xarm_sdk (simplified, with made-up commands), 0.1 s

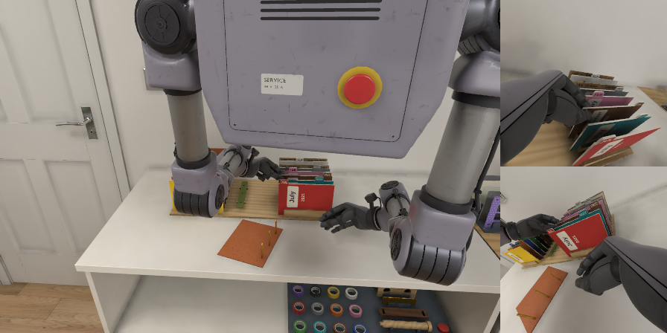R 353 -32 82, -19 86 -47, 98 13 -15, 4, tips 15 37 125, 21 57 125, 5 57 125, -12 57 122, -30 58 110. L 519 129 126, 14 -81 -58, -99 -17 0, 1, tips 15 -39 125, 21 -55 125, 5 -55 126, -11 -40 66, -27 -38 59. Base. Camera -479 -27 690, 86 23 -46, 25 -97 -2
right.set_servo_cartesian([352.6, -31.8, 82.2, -162.8, -60.4, 82.8])
right.set_gripper_position(40)
right.move_thumb(15.1, 37.1, 124.6)
right.move_index(21.3, 56.6, 125.3)
right.move_middle(5.0, 56.5, 124.9)
right.move_ring(-11.6, 56.9, 121.7)
right.move_little(-30.3, 57.7, 109.5)
left.set_servo_cartesian([518.9, 128.7, 125.9, -179.5, -54.9, -80.5])
left.set_gripper_position(11)
left.move_thumb(14.8, -38.7, 125.0)
left.move_index(21.1, -55.2, 125.4)
left.move_middle(5.0, -54.6, 126.0)
left.move_ring(-11.3, -40.2, 65.8)
left.move_little(-27.1, -37.8, 59.3)
base.move(0.0, 0.0, 0.0)

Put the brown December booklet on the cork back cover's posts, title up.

right.set_servo_cartesian([352.3, -31.4, 82.2, -162.8, -60.4, 82.8])
right.move_thumb(15.2, 37.1, 124.7)
right.move_index(21.2, 56.7, 125.0)
right.move_middle(5.0, 55.7, 124.9)
right.move_ring(-11.9, 57.0, 121.7)
right.move_little(-30.6, 58.1, 109.5)
left.set_servo_cartesian([518.6, 129.2, 125.6, -179.5, -54.8, -80.5])
left.set_gripper_position(0)
left.move_thumb(15.8, -47.2, 121.6)
left.move_index(21.1, -50.3, 124.0)
left.move_middle(5.0, -50.1, 123.5)
left.move_ring(-11.3, -40.2, 65.9)
left.move_little(-27.4, -37.7, 58.6)
base.move(-0.1, 0.2, 0.0)
